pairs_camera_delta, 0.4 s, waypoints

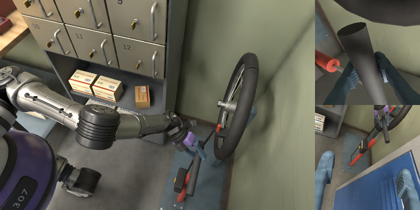R -211 361 477, 55 -23 80, 83 23 -50, 100. L 171 211 826, 65 71 27, 61 -27 -74, 22. Camera 1492, 0 -57 -82

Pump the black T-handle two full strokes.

R: position x=+4 y=+1 z=+2 rotation rx=+0.0 ry=-0.3 rz=+0.2 | L: position x=-1 y=+20 z=+29 rotation rx=+1.2 ry=-2.0 rz=+0.7 grip=-22
